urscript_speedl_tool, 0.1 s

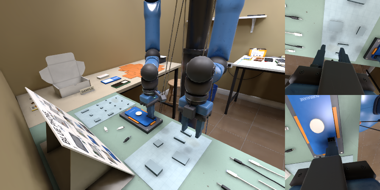R 19 411 578, 0 100 0, 71 0 70, 0. L 157 348 385, 0 100 -1, -71 0 71, 42. Base. Camera 1252, -3 46 89, 100 6 0

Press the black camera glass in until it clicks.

speedl(in_tool([0.007, 0.005, -0.050, 0.00, 0.00, -0.09]), a=5) # right
rq_move(146) # right
speedl(in_tool([0.006, -0.007, 0.008, 0.00, 0.00, 0.00]), a=5) # left
rq_move(34) # left
set_base([0.000, 0.000, 0.00])
